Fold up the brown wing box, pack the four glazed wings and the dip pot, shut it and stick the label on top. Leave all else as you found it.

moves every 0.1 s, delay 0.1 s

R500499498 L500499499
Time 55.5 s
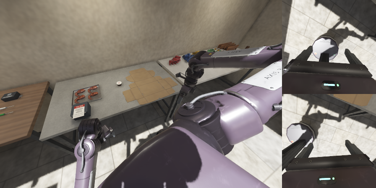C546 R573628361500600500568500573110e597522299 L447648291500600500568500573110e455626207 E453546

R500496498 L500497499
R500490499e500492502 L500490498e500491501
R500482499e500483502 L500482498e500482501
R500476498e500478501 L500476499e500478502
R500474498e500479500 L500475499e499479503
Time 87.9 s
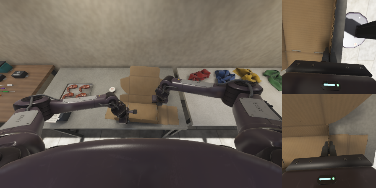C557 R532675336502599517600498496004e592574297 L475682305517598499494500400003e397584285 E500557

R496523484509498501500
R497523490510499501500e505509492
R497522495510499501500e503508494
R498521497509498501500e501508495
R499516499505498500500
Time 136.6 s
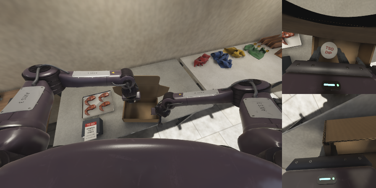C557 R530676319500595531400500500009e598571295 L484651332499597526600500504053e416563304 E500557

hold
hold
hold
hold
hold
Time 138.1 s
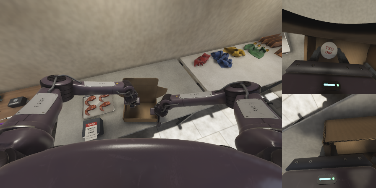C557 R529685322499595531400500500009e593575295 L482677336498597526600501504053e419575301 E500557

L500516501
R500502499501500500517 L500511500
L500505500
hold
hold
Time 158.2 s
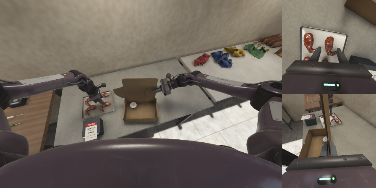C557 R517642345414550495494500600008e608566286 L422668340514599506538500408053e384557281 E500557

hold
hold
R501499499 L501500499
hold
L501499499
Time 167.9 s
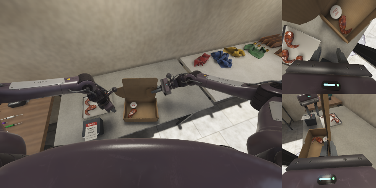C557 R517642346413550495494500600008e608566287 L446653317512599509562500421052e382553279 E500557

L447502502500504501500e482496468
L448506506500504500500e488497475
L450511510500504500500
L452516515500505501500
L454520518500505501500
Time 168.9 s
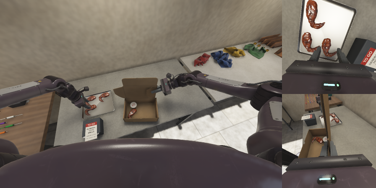C557 R517642346414550495494500600008e608566287 L395667330512599506548500412054e374554265 E500557

L497500501501500500500
hold
hold
hold
hold
L502499499
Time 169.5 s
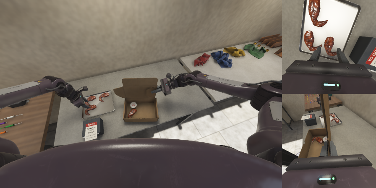C557 R517642346414550495494500600008e608566287 L393668331512599507548500412054e375555266 E500557

L503499499
hold
hold
hold
L500508498500501500500
L500517497500502500500
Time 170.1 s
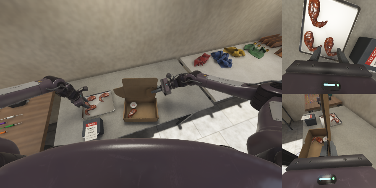C557 R517642346414550495494500600008e608566287 L394668331512599507548500412054e375555266 E500557

L501524497500503500500
L501527498e510510517
L501525499500501500500
L501521500
L501517498
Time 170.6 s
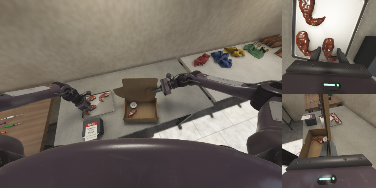C557 R517642346414550495494500600008e608566287 L394681331513599506545500411054e378559272 E500557

L501511498
L500505499
L500504499500500500497
hold
L500504498
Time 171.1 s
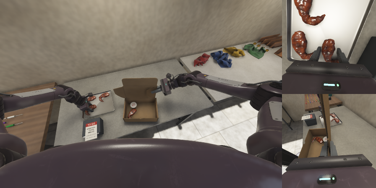C557 R517642346413550495494500600008e608566288 L393686332512599508545501411053e379562274 E500557

hold
hold
L500503498499501500497
hold
L501500499499500499497
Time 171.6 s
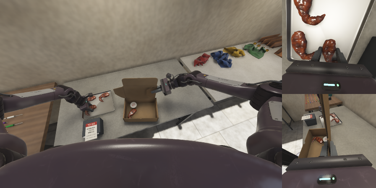C557 R517642346413550495494500600008e608566287 L394687331512599507545501411047e380563274 E500557

hold
L501499499500500500497
hold
hold
hold
L500499499500500500497
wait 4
L500499498
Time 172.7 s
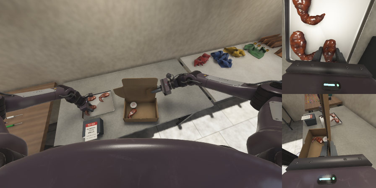C557 R517642346414550495494500600008e608566287 L394687331513599506545500410042e380563274 E500557

hold
hold
hold
L500486499
L500471499
L502459499
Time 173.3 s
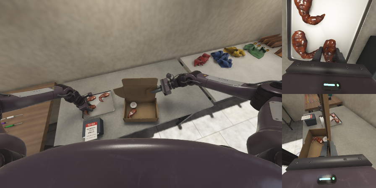C557 R517642345414550495494500600008e608566286 L394683331513599506545500411042e379562273 E500557

L506453497500499500500
L518457492500496500500
L531466486500494500500
L540475482500493500500
L543480481500492500500e498493497
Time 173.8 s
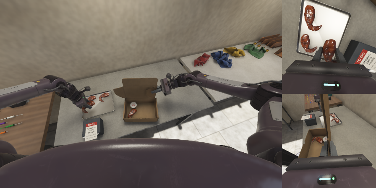C557 R517642346414550495494500600008e608566287 L403662327512599508550501414042e373553262 E500557

L545483480499492500500
L545484481499492500500
L547487485500492499500
L549491489500493499500
L551495493500493500500
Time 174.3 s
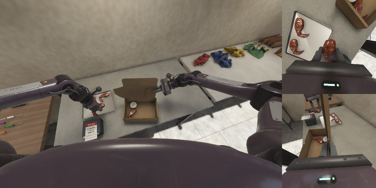C557 R517642346414550495494500600008e608566287 L428653318511599509563500422042e373551263 E500557

L551498497500493500500
L552499499500493499500e526502541
L551500499499493499500
L550500499500494500500
L550501499500494500500
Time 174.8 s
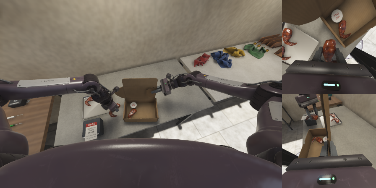C557 R517642346414550495494500600008e608566287 L456654317510599510573500431042e384554282 E500557

L551502501500494500500
L550504503500494500500e547509533
L550506503500494500500e547508529
L549506504500494499500
L549505504500494499500
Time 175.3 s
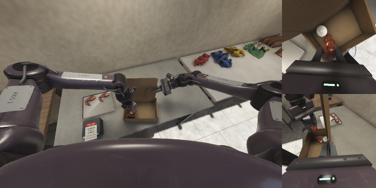C557 R517642345413550495494500600008e608566286 L484656319508599511580500440042e407559301 E500557

L549505503501494500500
L549506503501495500500
L547505503500495500500e550507507
L538504503500495499500
L527502502501497499500
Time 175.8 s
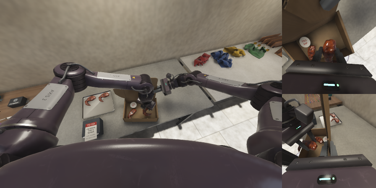C557 R517642345413550495494500600008e608566286 L511659321507599512586500449042e434565308 E500557

L513501500
L502500499500499500500
L498499499
hold
hold
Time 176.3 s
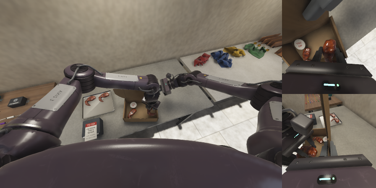C557 R517642345413550495494500600008e608566287 L516660322507599512587500451042e442566308 E500557

hold
hold
L498500499
hold
L498499499
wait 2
L499508499
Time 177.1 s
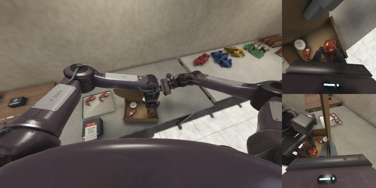C557 R517642345413550495494500600008e608566286 L516660322507599512587500451042e441566308 E500557

L499518499
L500527499
L500530499
L499529499
L500526499e509510496
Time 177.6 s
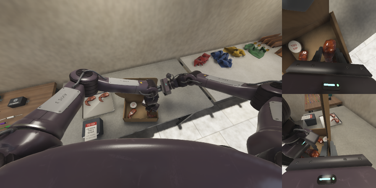C557 R517642345413550495494500600008e607566286 L516671322507599512587500451042e444572306 E500557

L499525498
L499523499
L499518499
L499512499500501500508
L499506499
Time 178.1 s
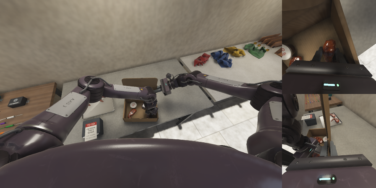C557 R517642345413550495494500600008e607566287 L516684322507599512587500451042e447578304 E500557

hold
hold
hold
hold
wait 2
L499486499
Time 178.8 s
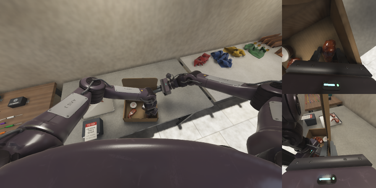C557 R517642345413550495494500600008e607566287 L516686322507599512587500451050e447579303 E500557

L499471499
L499458499e491478509
L497451498e491475509
L490451498500501500500e484475508
L481458497500502500500
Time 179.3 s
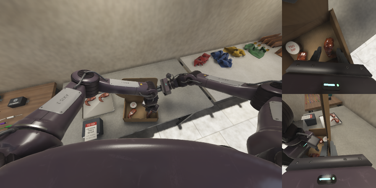C557 R517642345413550495494500600008e607566286 L516669322507599512587500451050e443571307 E500557

L465473496500504500500
L453487495500506500500
L447494494500507500500
L446495494500507500500e451489487
L447495494500506500500e452485484
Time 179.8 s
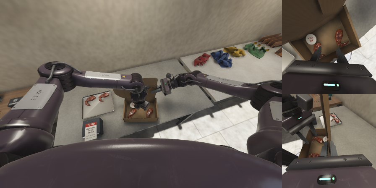C557 R517642345413550495494500600008e608566286 L496656320508599512582500443050e421563306 E500557

L448494494500506500500e453488479
L448495494500507501500e454491475
L447495495500507501500e456490471
L447496496499507500500e458490467
L447498498499507500503e462491465
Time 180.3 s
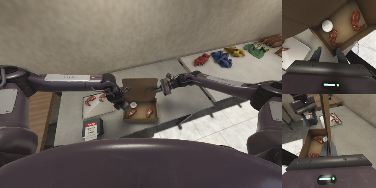C557 R517642345413550495494500600008e608566287 L468654318509599511574501433050e395556293 E500557

L447499499500507500500e467493463
L448499500500508500500e471494463
L448500500500508501500e477494466
L449501504500508501500
L455505516500508500500
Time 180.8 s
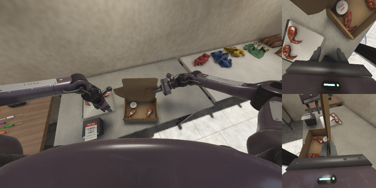C557 R517642346413550495494500600008e608566287 L439653317511599509564500423053e377552272 E500557

L463509528500509500500
L475512539500508500500
L485514545501507500500
L489515547501507501500e524504538
L489515547501507501500
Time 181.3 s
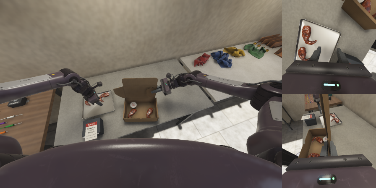C557 R517642346414550495494500600008e608566287 L421659334513599507552499414053e379553274 E500557

L488514547501507501500
L488514544500507500500
L491511537500505500500
L493507526501504501500
L496503512
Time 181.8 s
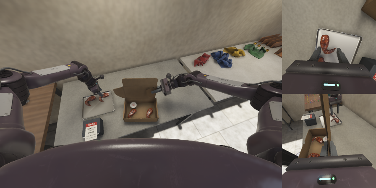C557 R517642345414550495494500600008e608566286 L415667359514599505540499408053e395558292 E500557

hold
hold
hold
L500499499
hold
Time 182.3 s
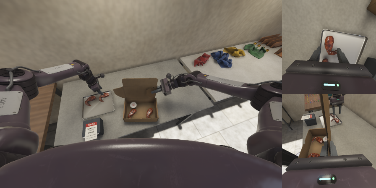C557 R517642345414550495494500600008e608566286 L414668363513599505538500408053e398559294 E500557

L501504498
L501512497500501500500
L501520496500502500500
L502526496500503500500
L501527497
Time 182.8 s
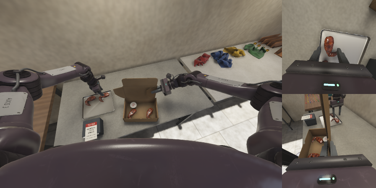C557 R517642345414550495494500600008e608566286 L414673362513599505537500407053e400562295 E500557

L501524498
L501519498
L501514498
L500507499
L500502498
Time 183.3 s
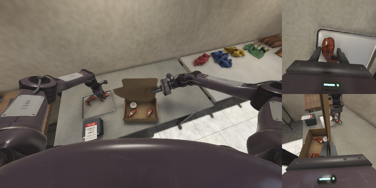C557 R517642345414550495494500600008e608566286 L414686362513599505535500406053e406571296 E500557

hold
L500499498500500500497
hold
hold
hold
hold
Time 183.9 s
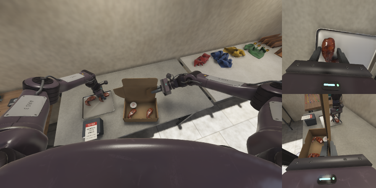C557 R517642345414550495494500600008e608566286 L414687362513599505535500406052e407572297 E500557

L500499498500500500497
hold
L500499498501500500497
hold
L500499498500500500497
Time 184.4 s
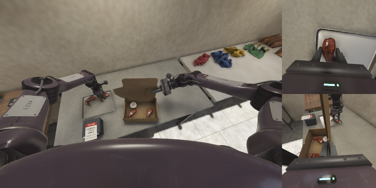C557 R517642345414550495494500600008e608566286 L414687362513599505535500406044e406572296 E500557

hold
L500499498500500500497
hold
hold
hold
L500499498500500500497
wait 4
L501499498
hold
hold
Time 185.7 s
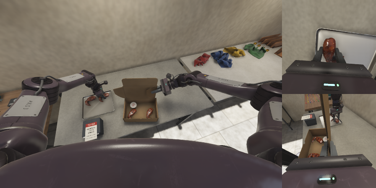C557 R517642345414550495494500600008e608566286 L414687362513599505535500406040e406572296 E500557

L501485498
L501470498e488478500
L500458497
L501453491500502500500
L505458477500505500500
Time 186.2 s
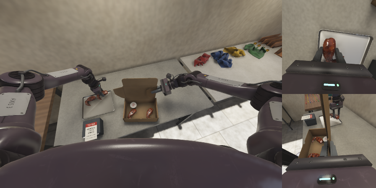C557 R517642345414550495494500600008e608566286 L415673361513599505535500406040e400563295 E500557

L509469463500508500500
L511478454499510500500
L512484450499511500500e478486476
L513486449500511499500
L514486450500511499500
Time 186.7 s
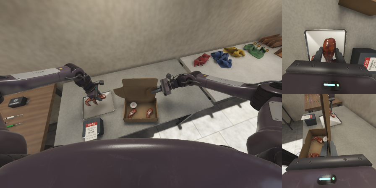C557 R517643345414550495494500600008e608566286 L420660339513599503519501402040e384552281 E500557

L516487451499511500500
L521487455499512500500
L533491468500512500500
L545495482500512500500e512498523
L551498492499512500500e522498535
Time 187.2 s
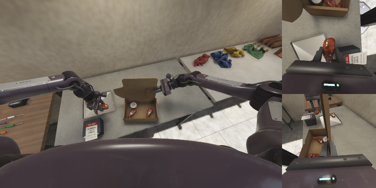C557 R517643346414550495494500600008e608566287 L434654318514599500497501400040e377550271 E500557

L553499497499512500500e528501538
L553499499500512500500e531502540
L553500498500512500500e536503537
Re498497503 L552502496500512500500e538505534
L551504495500512499500e540507531
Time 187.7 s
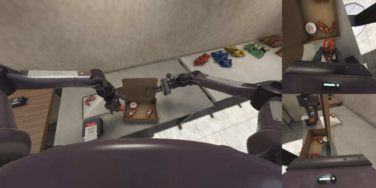C557 R517642345414550495494500600008e608565286 L462653317513599496473500404040e391549290 E500557

L551506495500513499500e543509528
L551509494500514500500e547509526
L550509494500514500500e548508522
L548509494500513500500
L539506495501510499500
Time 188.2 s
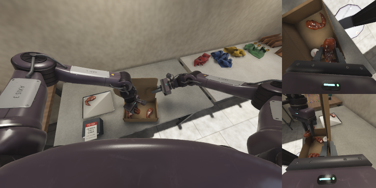C557 R517642345413550495494500600008e608565287 L490658314512599492450499414040e415553305 E500557

L527504495501508499500
L513501497
L503500499
hold
hold
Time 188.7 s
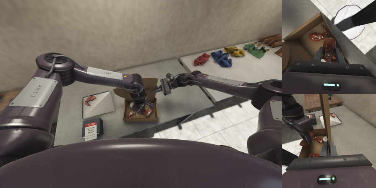C557 R517642345414550495494500600008e608565287 L500660313512599492442500419040e427556308 E500557

hold
hold
L499499500
L498499500
hold
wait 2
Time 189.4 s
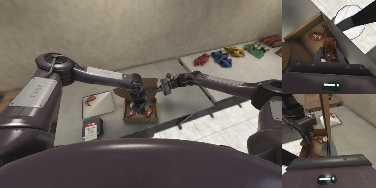C557 R517642345413550495494500600008e608565287 L500660314512599492442500419040e427556308 E500557

L499508499
L498518499500501500500
L498527499
L498531500
L498529499e511515499
